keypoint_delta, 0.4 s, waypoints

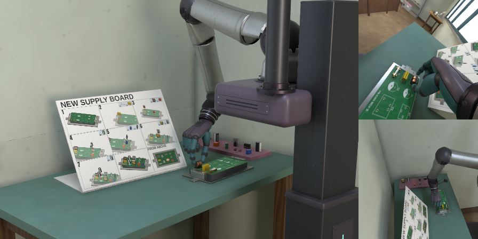R 65 457 1600, -2 99 -13, -69 -11 -72, 17, tips 15 24 124, 15 70 126, 7 43 71, -10 40 65, -22 39 59. Base. Camera 513, 0 20 98, 100 0 0

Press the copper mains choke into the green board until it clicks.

R495488496496498497515503516t500508500i500490499m499500500r500500499l501500499 B500500500
